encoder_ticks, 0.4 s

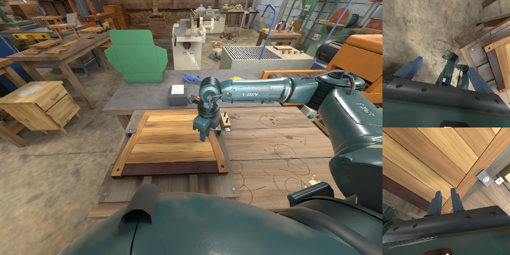R joints 86 47 -93 112 -94 86 28, 416 -176 96, -1 0 -100, 61 -79 -1, 22. L joints 37 121 -18 136 123 -87 61, 242 359 269, 1 0 -100, 50 -87 0, 110. Torso joints 391. Base. Head -17 46. Camera 106 -24 500, 66 -20 -72, -29 -96 0
3029,2578,986,3322,978,3022,2365,22,2466,3424,1847,3597,3445,1060,2740,110,391,0,0,2048,1855,2571

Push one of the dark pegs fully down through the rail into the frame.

3027,2652,995,3176,993,3013,1848,22,2464,3423,1847,3597,3445,1060,2741,110,391,0,0,2048,1856,2571
